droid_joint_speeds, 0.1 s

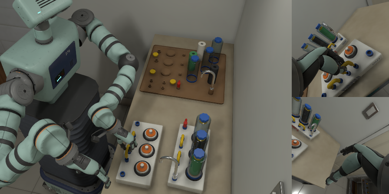R joints 39 74 10 110 114 -123 69, 471 -405 1127, 0 0 -100, 100 0 0, 81, tips 13 -10 103, 18 89 104, 3 90 105. L joints 88 -1 -72 76 79 -119 139, 460 -166 921, 0 -1 -100, -99 -15 0, 7, tips 13 -30 105, 17 -50 105, 3 -49 105. Torso joints 243. Base. Camera 764 -700 1906, -26 62 -74, 93 38 0

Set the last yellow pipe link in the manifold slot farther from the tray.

[-0.01, 0.00, 0.01, 0.00, 0.00, 0.00, 0.00, 0.00, 0.000, 0.000, 0.000, 0.000, 0.000, 0.000, 0.000, 0.000, 0.000, -0.03, 0.00, -0.03, 0.03, -0.01, -0.01, 0.04, 1.00, 0.000, 0.000, 0.000, 0.000, 0.000, 0.000, 0.000, 0.000, 0.000, 0.000, 0.000, 0.000, 0.00]
